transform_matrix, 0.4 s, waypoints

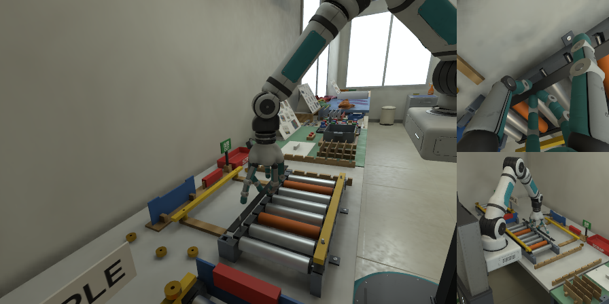R 528 296 89, 1 4 -100, -100 2 0, 13, tips 0 -16 146, 96 -31 142, 8 11 145, -8 11 145, -89 -29 145. Base. Camera 294 873 421, 50 -81 -31, -86 -50 -8
matrix: -0.016 -1.000 0.005 0.528 -0.999 0.016 0.038 0.296 -0.038 -0.004 -0.999 0.089; gripper: 0.013; thumb: 0.000 -0.016 0.146; index: 0.096 -0.031 0.142; middle: 0.008 0.011 0.145; ring: -0.008 0.011 0.145; little: -0.089 -0.029 0.145
base: 0.000 0.000 0.000

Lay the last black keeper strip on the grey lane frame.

matrix: -0.016 -1.000 0.002 0.529 -0.999 0.016 0.049 0.293 -0.049 -0.001 -0.999 0.087; gripper: 0.012; thumb: 0.000 0.013 0.124; middle: 0.008 -0.011 0.133; ring: -0.008 -0.013 0.132
